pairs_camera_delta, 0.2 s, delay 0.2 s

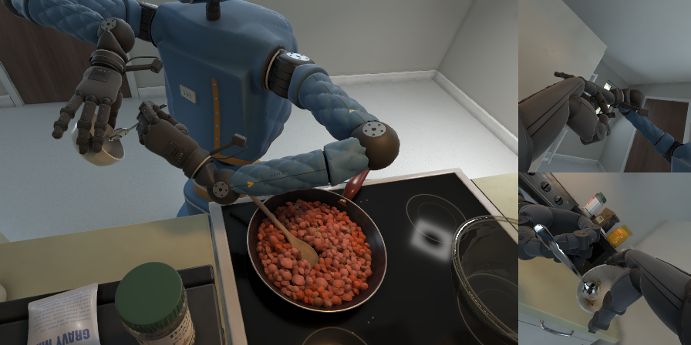R -310 -69 622, -21 93 30, 11 33 -94, 96, tips 11 -14 120, 29 110 121, 6 107 127, -22 144 97. L -218 -131 654, -48 -66 58, 64 18 74, 0, tips 16 -36 108, 24 -51 109, 6 -44 69, -13 -41 62. Camera 644, 8 -68 -73

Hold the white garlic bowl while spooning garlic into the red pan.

R: position x=+1 y=-1 z=+0 rotation rx=-0.1 ry=+0.0 rz=+0.0 grip=-5 thumb thumb_x=+1 thumb_y=+17 thumb_z=+5 index index_x=-1 index_y=-12 index_z=+4 middle middle_x=+0 middle_y=-13 middle_z=+1 ring ring_x=+0 ring_y=+0 ring_z=+0 | L: position x=-20 y=+10 z=+7 rotation rx=+0.0 ry=+0.2 rz=+0.1 thumb thumb_x=+1 thumb_y=-5 thumb_z=-2 index index_x=+0 index_y=+4 index_z=-2 middle middle_x=+0 middle_y=+0 middle_z=+0 ring ring_x=+0 ring_y=+0 ring_z=+0
